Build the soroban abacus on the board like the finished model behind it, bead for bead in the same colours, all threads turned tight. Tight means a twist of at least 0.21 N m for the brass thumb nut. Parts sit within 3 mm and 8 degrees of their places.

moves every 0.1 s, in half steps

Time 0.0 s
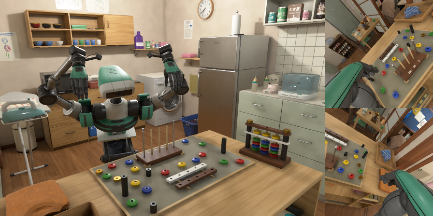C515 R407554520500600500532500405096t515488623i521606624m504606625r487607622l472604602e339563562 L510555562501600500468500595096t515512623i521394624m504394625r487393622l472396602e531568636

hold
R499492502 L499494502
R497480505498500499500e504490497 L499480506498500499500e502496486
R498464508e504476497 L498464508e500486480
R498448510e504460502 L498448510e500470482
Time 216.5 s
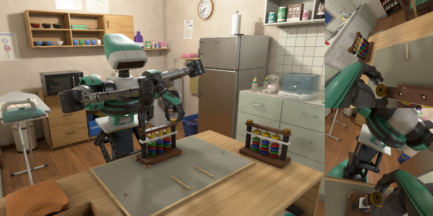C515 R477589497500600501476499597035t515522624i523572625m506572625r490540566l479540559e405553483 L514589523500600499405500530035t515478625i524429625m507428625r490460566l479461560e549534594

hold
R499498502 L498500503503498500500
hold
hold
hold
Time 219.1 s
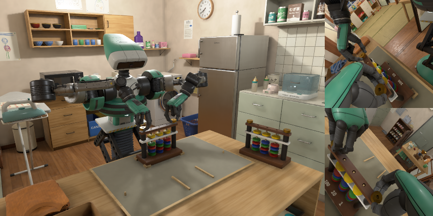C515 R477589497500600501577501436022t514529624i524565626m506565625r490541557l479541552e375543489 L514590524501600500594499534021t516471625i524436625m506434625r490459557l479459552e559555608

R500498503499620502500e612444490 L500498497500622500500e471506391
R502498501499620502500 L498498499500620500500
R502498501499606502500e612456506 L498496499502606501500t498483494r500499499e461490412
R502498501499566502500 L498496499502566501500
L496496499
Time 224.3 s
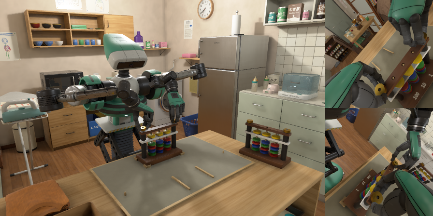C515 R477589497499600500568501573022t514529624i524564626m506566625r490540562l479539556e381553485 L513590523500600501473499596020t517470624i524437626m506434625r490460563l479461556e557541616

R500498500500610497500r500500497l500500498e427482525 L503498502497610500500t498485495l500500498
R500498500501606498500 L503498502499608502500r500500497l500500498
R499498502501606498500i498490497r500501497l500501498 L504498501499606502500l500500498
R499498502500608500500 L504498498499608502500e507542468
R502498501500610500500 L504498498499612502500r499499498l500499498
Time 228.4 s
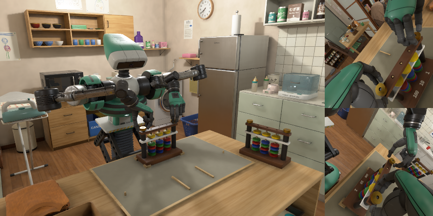C515 R477589497500600500569501573035t515522624i523571625m506572625r490541565l478540559e379553486 L513590524499600500473500596035t515478624i523428625m507428626r490459565l479461559e558543619

R501502498500382500500 L498502496501380498500
R501500498500380500500r500500501e608500488 L500500497501378498500r500501501e460448389
R500500500500378500500 L500498497501378498500
R500498500500392500500 L498498499501392498500e447456404
R500500500499434502500 L497500500503434500500
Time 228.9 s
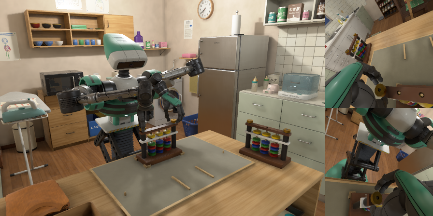C515 R477589497500600501479499598035t515522624i523571625m506572625r490541566l479539560e404554483 L513590523500600499405500532035t515478624i523428625m507428626r490460566l479461559e549533595

hold
L498500503503496500500
hold
R500500500500500500500t500501500m500499500 Lm500502500
R500500500500502500500t500504500i500496500m500495500 L500500500500502500500t500496500i500504500m500506500
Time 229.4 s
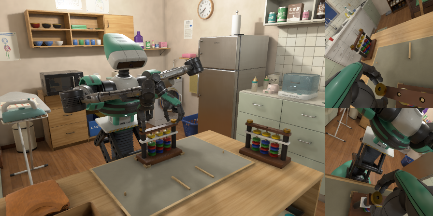C515 R477589496500600500475500597034t515522624i523571625m506571625r490541566l479539560e407554484 L513590523500600500404500528035t515478624i523428625m507429626r490460566l479461559e547531592

R500500500500504500500 L500500500500506500500
R499498502498506499500t500504500i500496500m500495500 L500500500500508500500t500496500i500504500m500506500
R499498502498508499500t500504500i500496500m500495500 L499500502500508500500t500496500i500504500m500500499
R500500500500512500500i500496500m500500499 L499500502500510500500i500504500
R500500500500518500500t500504500i500496500m500500499 L499500502500516500500t500497500i500504500
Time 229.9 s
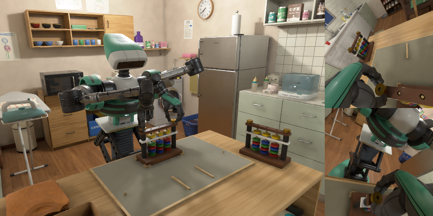C515 R477589496500600500482500598025t515527624i524566625m506567626r490541566l479539560e405554483 L513590523500600500406500535025t515472624i524434625m507431625r490460566l479461559e548531593

R500500500500546500500t500501500i500500499m500497499e460496498 L500500500500546500500t500496500i500499500
R500500500500582500500t501507498i500497499m500493498r500500498l500501498 L502498501500582500500t500499500i500501500e536518576
R499500502500610500500t502513496i499495498m500490497r500500497l501500497 L502498504500610500500t500495498i500503499m499503499r500500499l500499499
R499498502500620500500t502516495i499492498m500489496 L502498504500618500500t500490497i499506499m499505499r500500497l501499498
R500498500501618498500t502515496m499490497r500500497l501500497e394492519 L503500502499618502500t500485495i499508498m499507498l501499497e533554601
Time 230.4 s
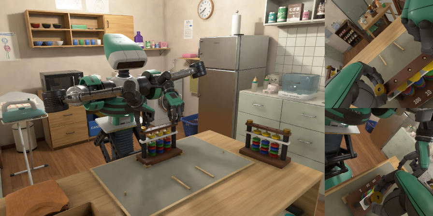C515 R477589497499600499556501583022t515529624i524565625m507566625r490540563l479539557e388554484 L513590523500600501457499590022t517471624i524435625m506433625r490460564l479461558e556538610

R500498500501614498500m499490497r500500497 L503498502499616502500t500484496i499508498m500507498r500500497
R499498502500610497500l500500497 L505498504497612500500r500500497l500500498
R500498503498608499500r500500497l500500498 L503498502497608500500i499508498r500500497l500500498
R502498501501606498500e457480518 L504498501499606502500m500507498r500500497l500500498
R500498500501606498500r500501497l500501498 L506498499499606502500t499485495i499509497r500500497l500499498e505536474
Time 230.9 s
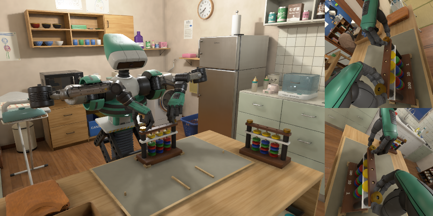C515 R477590497500600500600500504021t515529624i524564625m506566625r490540559l479539554e370550489 L513590524501600501547499588021t517470624i524435625m506433625r490460560l479460554e559548621

R499498502500606500500 L504498498499606502500
R500498503500608500500 L504498498499610502500r500499498l500499498
R502498501500612500500r500501498l500501499e554458490 L502498497500614503500
R502498501500618500500 L502498497500618503500
R500498500499620502500e604442490 L502498497499620502500i498508498r499499499l500499498e473508391
